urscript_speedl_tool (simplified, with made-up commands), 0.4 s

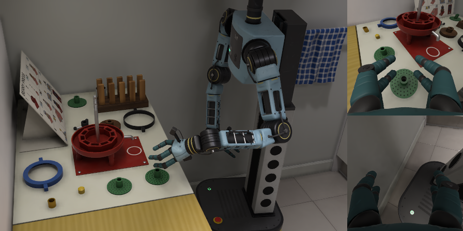R 337 1367 1921, 46 72 52, 65 13 -75, 112, tips 19 -66 131, 19 66 131, -19 66 131, -19 -66 131. L -33 942 1252, -84 50 20, 23 0 97, 38, tips 19 27 131, 19 -27 131, -19 -27 131, -19 27 131. Base. Camera 1857, 2 52 85, 100 -3 0

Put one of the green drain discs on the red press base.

right: speedl(in_tool([0.000, 0.000, 0.000, 0.00, 0.00, 0.00]), a=5)
right: rq_move(0)
right: set_thumb([0.000, 0.000, 0.000])
right: set_index([0.000, 0.000, 0.000])
right: set_middle([0.000, 0.000, 0.000])
right: set_ring([0.000, 0.000, 0.000])
left: speedl(in_tool([-0.077, -0.004, 0.044, -0.02, -0.02, 0.02]), a=5)
left: rq_move(167)
left: set_thumb([0.000, 0.000, 0.000])
left: set_index([0.000, 0.000, 0.000])
left: set_middle([0.000, 0.000, 0.000])
left: set_ring([0.000, 0.000, 0.000])
set_base([0.000, 0.000, 0.000])
